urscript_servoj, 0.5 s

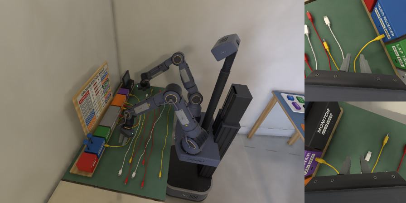R joints -4 32 -12 96 -50 47 90, 529 -350 69, 20 -38 -91, -89 -46 0, 25. L joints -34 41 -36 97 -30 43 86, 532 248 70, 21 37 -91, 87 -49 0, 25. Torso joints 398. Base. Camera 252 860 988, 11 -76 -65, -98 -18 4
servoj([-0.0737, 0.5542, -0.2027, 1.6742, -0.8773, 0.8171, 1.5633]) # right
rq_move(198) # right
servoj([-0.5885, 0.7086, -0.6356, 1.6871, -0.5166, 0.7492, 1.4990]) # left
rq_move(198) # left
set_torso([0.398])
set_base([0.000, 0.000, 0.0000])

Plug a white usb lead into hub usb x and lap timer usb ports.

servoj([-0.1139, 0.5710, -0.2769, 1.6743, -0.8190, 0.9129, 1.8131]) # right
servoj([-0.4073, 0.6639, -0.7387, 1.6689, -0.4631, 0.7548, 1.5080]) # left
set_base([0.000, 0.000, 0.0002])
